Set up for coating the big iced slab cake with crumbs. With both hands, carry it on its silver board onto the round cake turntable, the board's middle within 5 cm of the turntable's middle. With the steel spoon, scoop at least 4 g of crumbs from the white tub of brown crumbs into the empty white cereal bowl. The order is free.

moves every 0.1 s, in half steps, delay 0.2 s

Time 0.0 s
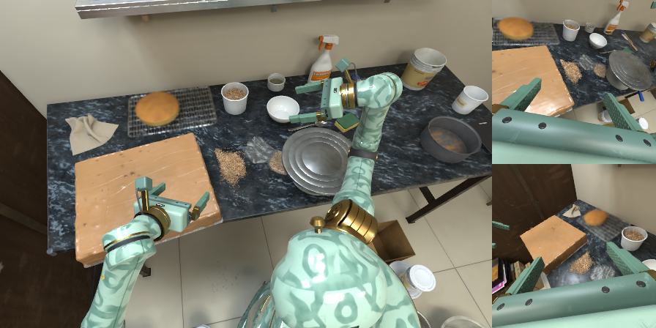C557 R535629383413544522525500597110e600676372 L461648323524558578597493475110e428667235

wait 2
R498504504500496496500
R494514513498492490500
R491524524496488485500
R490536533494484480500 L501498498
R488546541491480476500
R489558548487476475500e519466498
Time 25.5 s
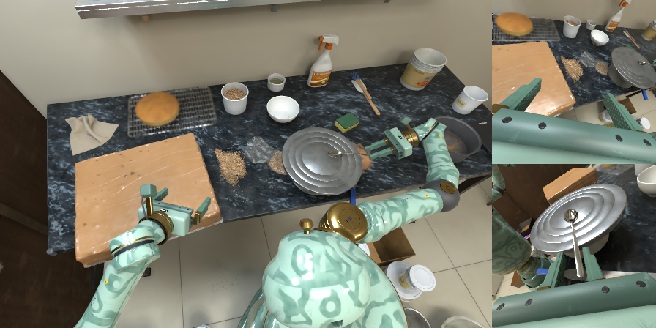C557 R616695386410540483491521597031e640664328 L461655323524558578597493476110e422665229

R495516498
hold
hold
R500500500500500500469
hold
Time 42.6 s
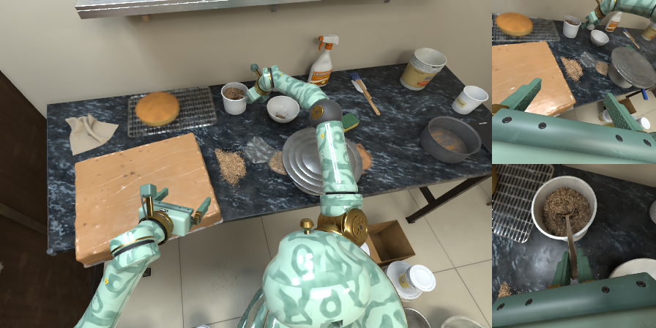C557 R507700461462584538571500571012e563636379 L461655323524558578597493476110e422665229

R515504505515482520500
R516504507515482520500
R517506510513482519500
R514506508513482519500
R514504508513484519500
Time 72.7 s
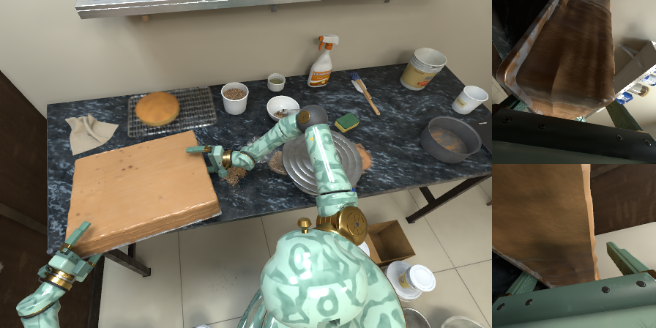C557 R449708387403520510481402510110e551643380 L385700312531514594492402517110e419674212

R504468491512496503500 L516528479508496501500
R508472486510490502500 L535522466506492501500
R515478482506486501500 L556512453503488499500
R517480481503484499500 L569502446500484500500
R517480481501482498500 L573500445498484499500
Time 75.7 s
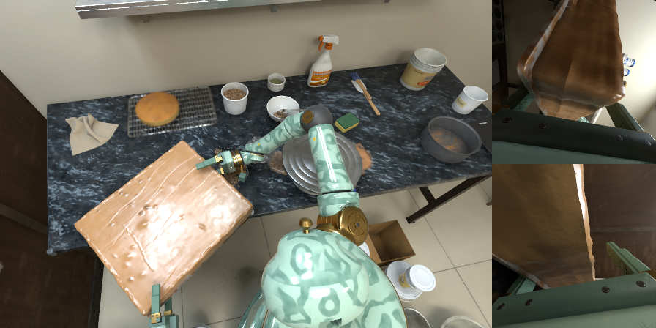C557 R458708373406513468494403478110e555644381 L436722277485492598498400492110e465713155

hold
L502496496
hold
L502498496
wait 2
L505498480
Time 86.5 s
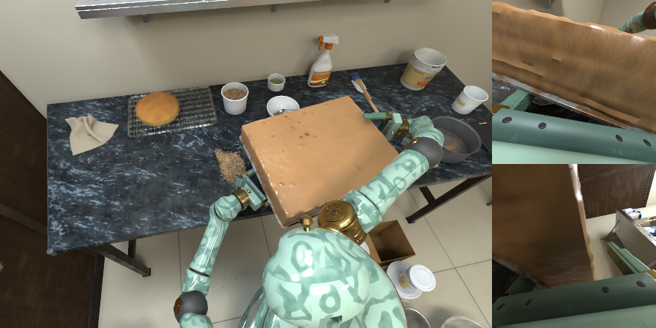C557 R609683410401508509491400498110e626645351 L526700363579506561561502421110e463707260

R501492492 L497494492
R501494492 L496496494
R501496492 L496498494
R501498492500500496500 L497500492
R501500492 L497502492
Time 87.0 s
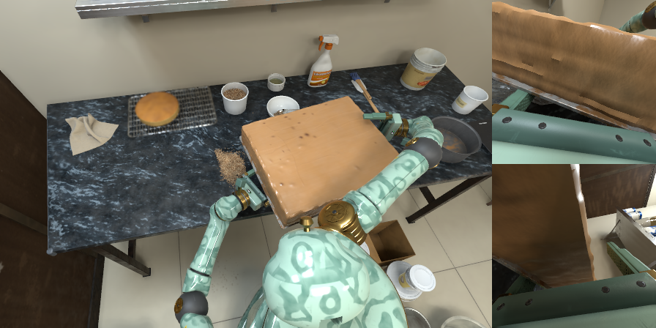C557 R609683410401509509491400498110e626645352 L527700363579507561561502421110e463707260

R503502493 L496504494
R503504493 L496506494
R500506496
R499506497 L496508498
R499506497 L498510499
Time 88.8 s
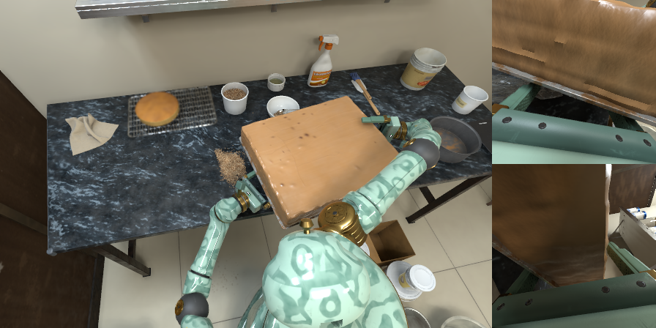C557 R610687409401511509489401498110e625647353 L526704363579508561561503421110e464708260

hold
R500498500
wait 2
R505498509500506500500 L491498491
R512496521500514500500 L480496482
R523494541500524500500 L459494468
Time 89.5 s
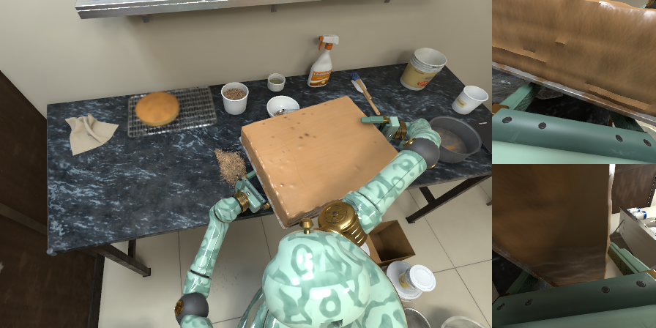C557 R609687409401511510489401498110e625647353 L526704363579508561561503421110e464708260

R533494557500532500500 L445492457
R538494566500538500500 L436492451
R540492567500540500500 L437492450
R534494555501534498500 L447494456
R526496540501524498500 L461496469
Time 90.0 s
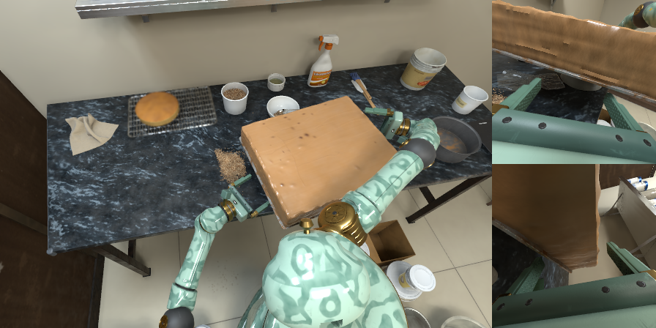C557 R617686422407511534489401501110e624649354 L513703353578509562562503421110e454710251

R516498523500514500500 L481498485
L494498493
R502498501
hold
hold
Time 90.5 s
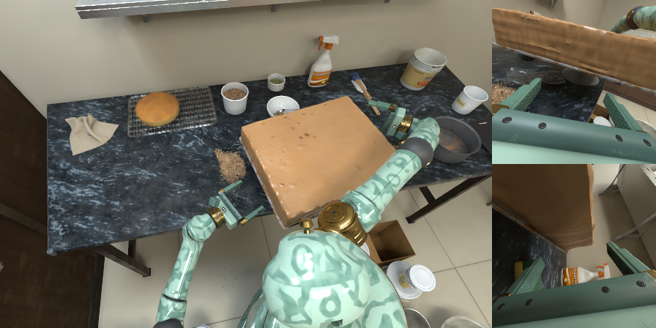C557 R621685430413511548489401503110e623650356 L506702347579508561561503421110e448710244

hold
hold
hold
hold
hold
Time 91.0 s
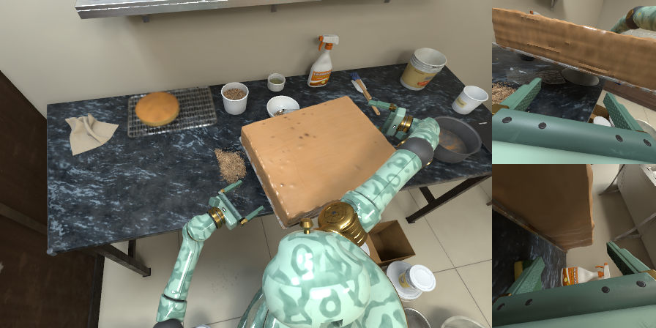C557 R621685430413511548489401503110e623650356 L506702347579508561561503421110e448710244

hold
hold
hold
hold
hold
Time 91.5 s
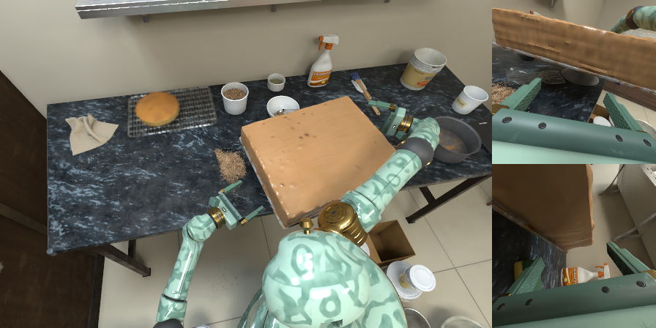C557 R621685430413511548489401503110e623650356 L506702347579508561561503421110e448710244

done
